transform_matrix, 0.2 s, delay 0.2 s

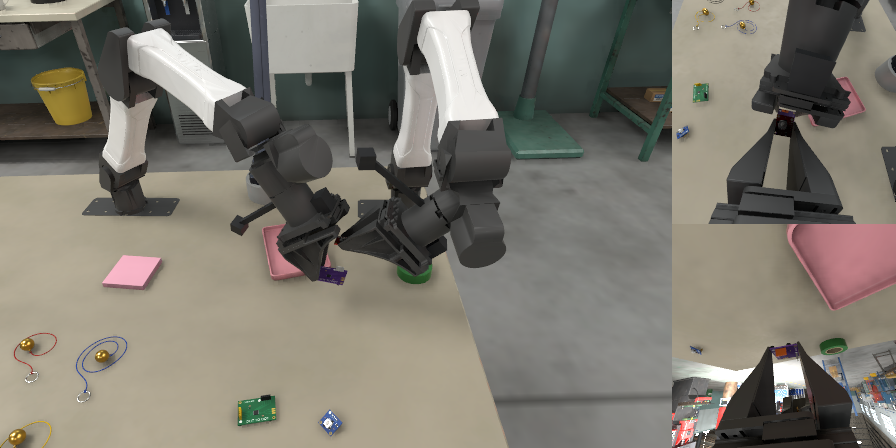R 327 134 68, 15 52 -84, -98 20 -5, 34. L 340 187 139, -5 -74 -67, -99 14 -8, 21. Camera 875 205 564, -80 -5 -60, -5 100 -2
right matrix: -0.144 -0.978 0.148 0.327 -0.832 0.201 0.518 0.134 -0.536 -0.049 -0.843 0.068; gripper: 0.034
left matrix: -0.152 -0.987 -0.052 0.340 -0.660 0.140 -0.738 0.187 0.735 -0.078 -0.673 0.139; gripper: 0.021

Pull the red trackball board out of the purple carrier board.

right matrix: -0.148 -0.979 0.142 0.326 -0.838 0.200 0.507 0.131 -0.525 -0.044 -0.850 0.065; gripper: 0.024
left matrix: -0.157 -0.985 -0.070 0.333 -0.666 0.158 -0.729 0.194 0.730 -0.068 -0.681 0.137; gripper: 0.011
